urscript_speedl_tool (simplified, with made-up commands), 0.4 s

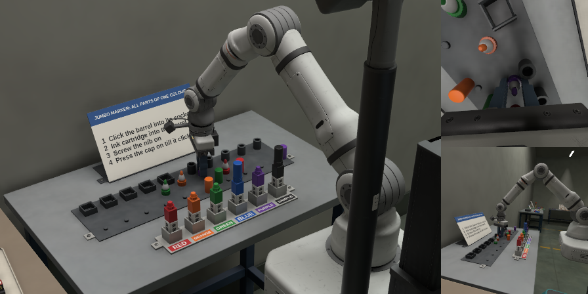R -60 1017 1658, 0 100 0, -25 0 97, 23. Base. Camera 1036, 0 49 87, 100 1 0

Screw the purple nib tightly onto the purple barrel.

speedl(in_tool([-0.043, -0.066, -0.158, -0.01, 0.00, -0.69]), a=5)
rq_move(216)
set_base([0.000, 0.000, 0.000])
